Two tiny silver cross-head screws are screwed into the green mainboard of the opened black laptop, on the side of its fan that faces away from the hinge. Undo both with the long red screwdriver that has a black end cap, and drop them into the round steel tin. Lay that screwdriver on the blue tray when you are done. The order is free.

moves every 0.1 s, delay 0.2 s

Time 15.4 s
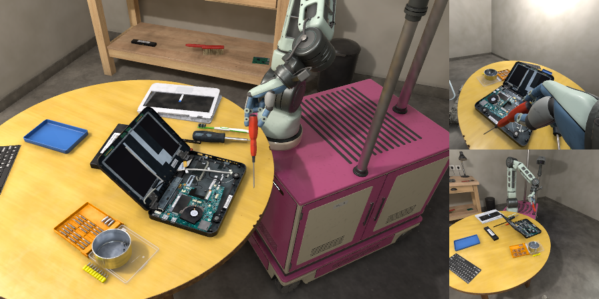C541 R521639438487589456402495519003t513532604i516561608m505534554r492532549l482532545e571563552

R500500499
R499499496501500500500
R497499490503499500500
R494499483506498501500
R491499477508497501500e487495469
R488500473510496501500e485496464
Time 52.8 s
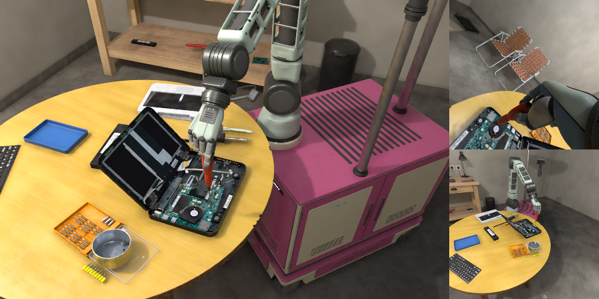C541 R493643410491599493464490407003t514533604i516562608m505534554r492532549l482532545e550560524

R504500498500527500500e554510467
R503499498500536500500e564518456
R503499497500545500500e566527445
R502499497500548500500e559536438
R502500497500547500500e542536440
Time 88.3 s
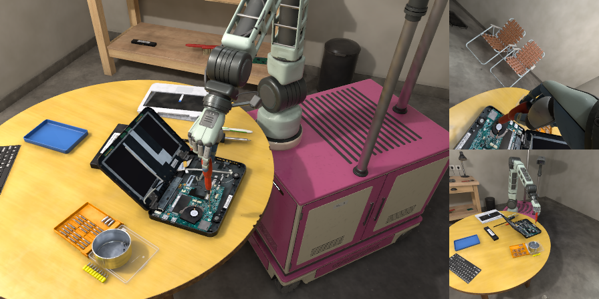C541 R492646410495600492459491409003t514533604i516562608m505534554r492532549l482532545e549561523

R498501498499454510500
R497501499499461506500
R498500499499466501500
R499500498500468499500
R499501498500469499500
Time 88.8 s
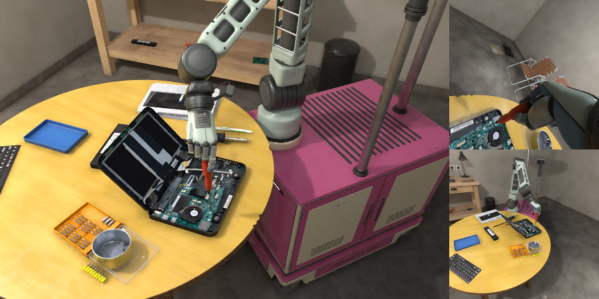C541 R491646410496599489524490403003t514533604i516562608m505534554r492532549l482532545e551562510

R499501498500469500500
R499501498501469500500
R500501498501472499500
R500501498501474499500
R500500499500480499500
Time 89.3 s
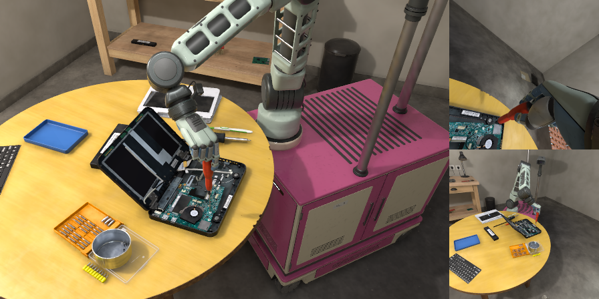C541 R490646409502599488573490432003t514533604i516562608m505534554r492532549l482532545e547569489

R501501499500486500500
R501501500501492500500
hold
hold
hold
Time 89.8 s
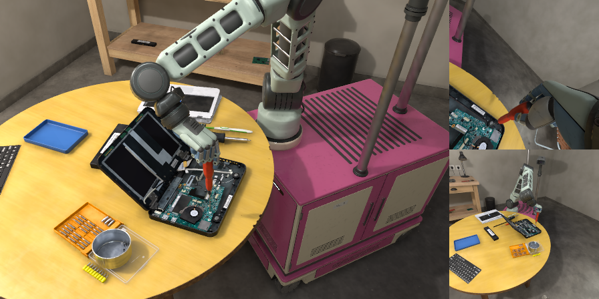C541 R490646408506599490591490459003t514533604i516562608m505534554r492532549l482532545e544573480

hold
Re497499502
Re493497506
Re491497508
Re492497508
R501498500
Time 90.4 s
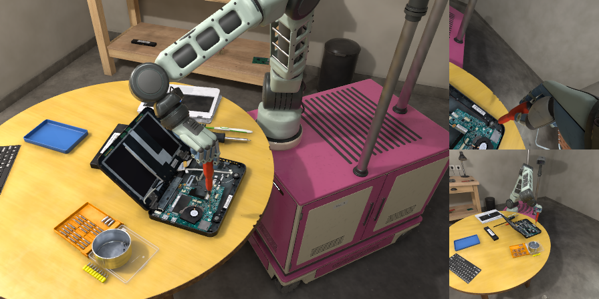C541 R490646408506599490591490460003t514533604i516562608m505534554r492532549l482532545e542573481

R501495500
R502493500e505501497
R501491501500501500500e507501497
R501493501500506500500e510499499
R501496502500514500500e514497504
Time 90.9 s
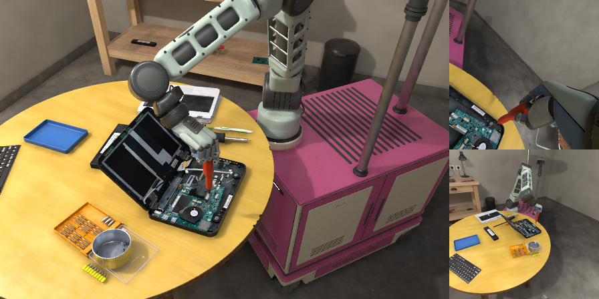C541 R490645408506599490591490459003t514533604i516562608m505534554r492532549l482532545e541572483

R502497502500526500500e521492515
R503497503500537500500
R503498504500543500500
R503498504499546500500
R504499503499545501500e505482563
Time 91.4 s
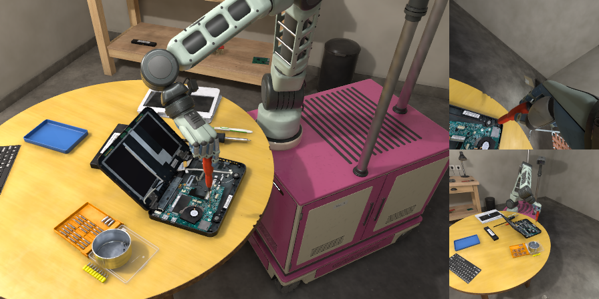C541 R491643409503599489570490429003t514533604i516562608m505534554r492532549l482532545e550569489

R504499502500538501500e495487555
R503498502500534501500e491492546
R503498501500529500500e489495534
R503498500500523500500
R503498499500519501500
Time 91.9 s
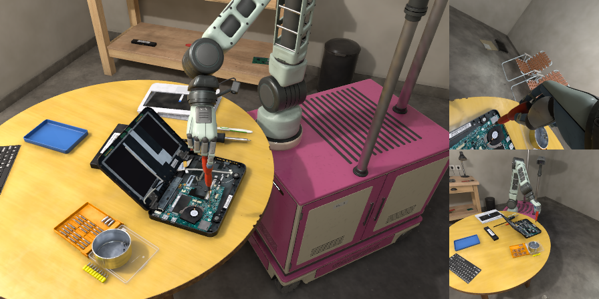C541 R492643410494599490501490400003t514533604i516562608m505534554r492532549l482532545e552561517

R502499499500518501500
R502499500500518500500
R502499500500518500500
R502499500500520500500
R502499499500522500500
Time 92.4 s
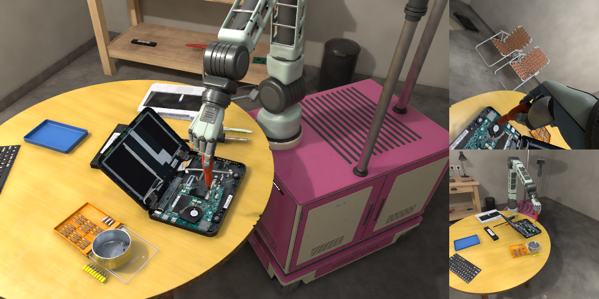C541 R493643410491599493465491407003t514533604i516562608m505534554r492532549l482532545e547560526

R502499499500524500500
R502499499500524501500
R502499498500531501500
R502499497500541500500e534506462
R503499496500547500500e543512449
